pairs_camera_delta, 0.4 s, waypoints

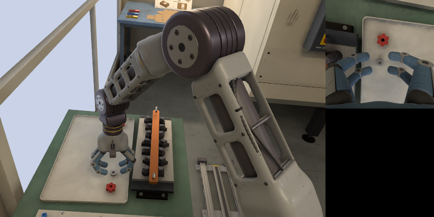R -161 201 847, -7 90 44, -98 2 -20, 37, tips 18 -28 131, 18 25 131, -18 25 131, -18 -25 131. Base. Camera 1518, 10 -82 -56

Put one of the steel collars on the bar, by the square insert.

position x=-2 y=+15 z=+10 rotation rx=+0.1 ry=+0.0 rz=+0.1 grip=-6 thumb thumb_x=+0 thumb_y=+4 thumb_z=+0 index index_x=+0 index_y=-2 index_z=+0 middle middle_x=+0 middle_y=-2 middle_z=+0 ring ring_x=+0 ring_y=+2 ring_z=+0 | base forward=+0 left=+0 turn_left=+0.0
